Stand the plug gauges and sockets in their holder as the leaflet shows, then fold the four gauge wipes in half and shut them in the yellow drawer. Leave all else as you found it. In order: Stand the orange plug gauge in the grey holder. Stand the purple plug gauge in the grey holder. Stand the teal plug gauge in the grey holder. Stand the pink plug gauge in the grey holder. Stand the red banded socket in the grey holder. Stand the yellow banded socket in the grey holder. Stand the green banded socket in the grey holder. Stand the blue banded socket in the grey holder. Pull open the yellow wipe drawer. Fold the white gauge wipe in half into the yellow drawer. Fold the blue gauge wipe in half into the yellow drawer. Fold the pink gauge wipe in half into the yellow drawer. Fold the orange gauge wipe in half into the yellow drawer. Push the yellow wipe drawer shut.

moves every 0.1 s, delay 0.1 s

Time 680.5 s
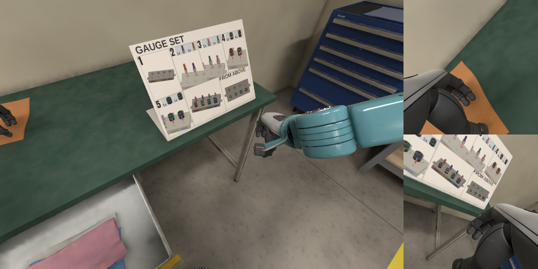C549 R542593324500599510500490599050t515515624i521580625m504579625e609519283 L334608350500600500547500412046t515483624i521423625m504423626e379560265 E500549

L499507500
L500504500
L500504500
L500503500
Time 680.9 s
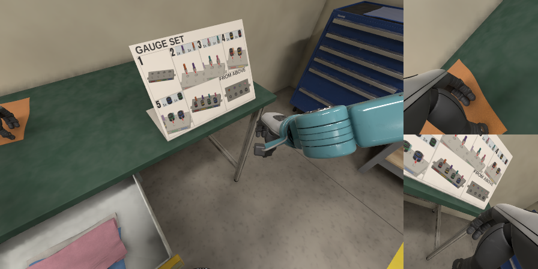C549 R542593324500599510500490599050t515515624i521580625m504579625e609519283 L334610351500600501547501412046t515484624i521423625m504423625e379560266 E500549

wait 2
L500503500t500497500i500501500m500501500
L500503501t501492499i500504499m500503499
L499503502t501485498i500509499m500505499
Lt502478496i500513498m500507499
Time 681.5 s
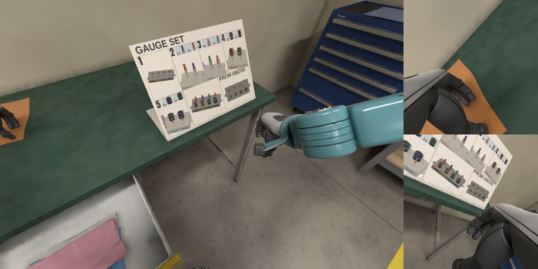C549 R542593324500599510500490599050t515515624i521580625m504579625e609519283 L334610351500600500547500412039t515480624i521426625m504426625e380560266 E500549

Lt502473493i500516497m500509498
L500502501t502480494i500515496m500508498
L500502501t500491498i500510498m500507499
Lt500500501i500504500
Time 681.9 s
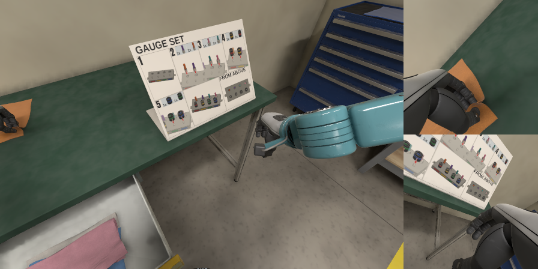C549 R542593324500599510500490599050t515515624i521580625m504579625e609519283 L334611351500600500547501412004t517457619i521440622m504435623e380560267 E500549

L499500501t499503502i500501501m500502501
L499501501t499503502m500502501
L499501501t499504502i500499501
L499501501
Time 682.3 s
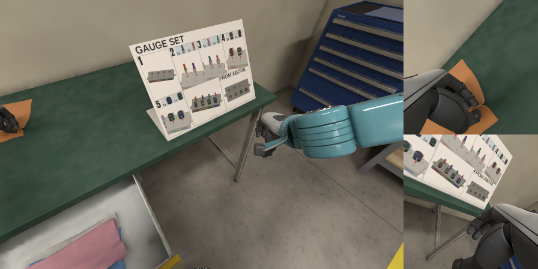C549 R542593324500599510500490599050t515515624i521580625m504579625e609519283 L333611352500600501547501412006t516461622i521442623m504438624e381560268 E500549

L499501502t500502501
Li500499501m500501501
Lt500496499i500502500m500502500
L499501501t500494499i500502500
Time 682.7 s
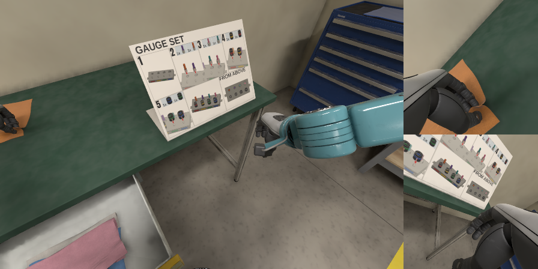C549 R542593324500599510500490599050t515515624i521580625m504579625e609519283 L333611352500600500547501412006t516462622i521443624m504439624e381559269 E500549

Lt500496499m500502500
L500501501t500498500
Lt500500501i500499500
Lt500502501i500498501m500500501
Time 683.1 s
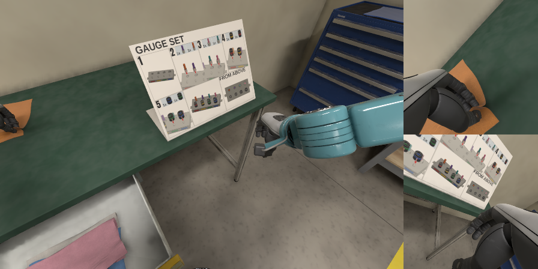C549 R542593324500599510500490599050t515515624i521580625m504579625e609519283 L333611353500600500547501412003t516460623i521444624m504441624e382559270 E500549

Lt500502501
Lt500503501
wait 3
Lt500501500
L500502500i500500501m500501500
L500503500t500499500i500501500
Lt501493498i500504499m500503499
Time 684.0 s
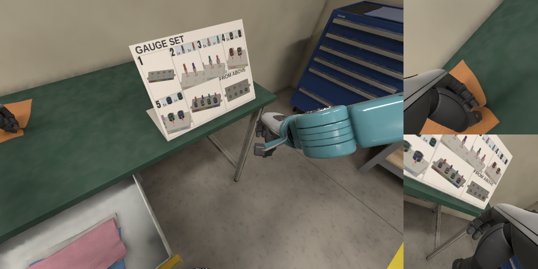C549 R542593324500599510500490599050t515515624i521580625m504579625e609519283 L333611353499600501547501412004t515462623i521444624m504442625e382559270 E500549

Lt501486495i500508497m500505498
hold
L500502500t501486494i499510496m501504498
Lt502479490i499514494m501506497
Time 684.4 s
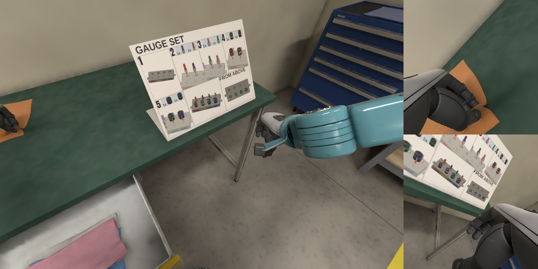C549 R542593324500599510500490599050t515515624i521580625m504579625e609519283 L333611353500600501547501412000t516459623i521444624m504444624e382559271 E500549

Lt502478490i499515494
hold
hold
L500502500t503477489i499516493m500507497
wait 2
L503500499
L506499498
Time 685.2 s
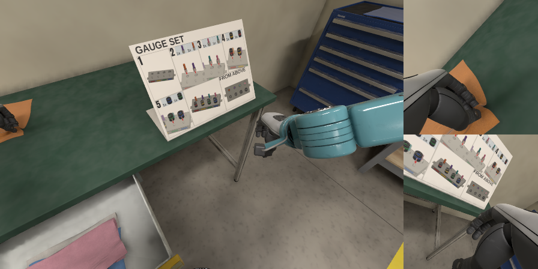C549 R542593324500599510500490599050t515515624i521580625m504579625e609519283 L333610353500600501547501412000t516459623i520445624m504445624e382559270 E500549

L507498498
L508497498
L510497497
L513498495
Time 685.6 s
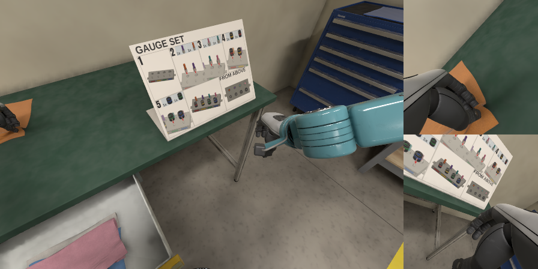C549 R542593324500599510500490599050t515515624i521580625m504579625e609519283 L336609352499600500547501412000t516459623i520444624m504445624e379561265 E500549

L514499495500501500500e491501484
L514499496
L514500496
L514500496
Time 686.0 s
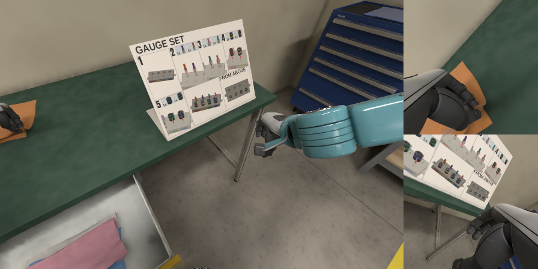C549 R542593324500599510500490599050t515515624i521580625m504579625e609519283 L342609350499600500546501411000t516459623i520444624m504445624e376561259 E500549

L509499497500500499500
hold
hold
hold
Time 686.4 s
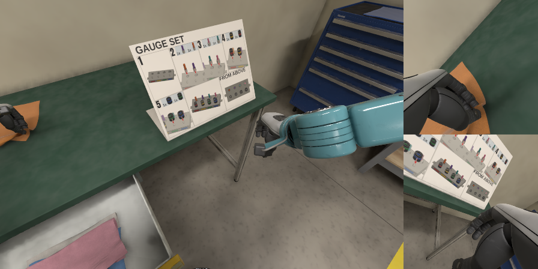C549 R542593324500599510500490599050t515515624i521580625m504579625e609519283 L345609349500600500546500411000t516459623i520444624m504445624e375561257 E500549

hold
E508500
E532500
E565500
E594500
